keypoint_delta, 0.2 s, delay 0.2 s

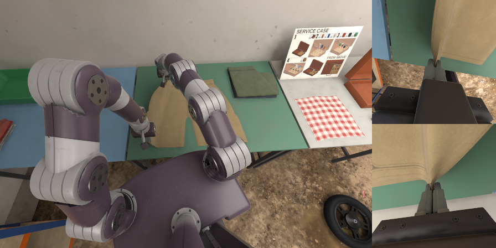R -122 708 707, -3 90 43, -100 0 -7, 6. L -184 676 270, -1 100 -1, 100 1 8, 4. Base. Camera 774, 0 89 46, 100 0 0

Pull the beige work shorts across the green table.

R521478499504497505495497504 L533457504497499499506500500
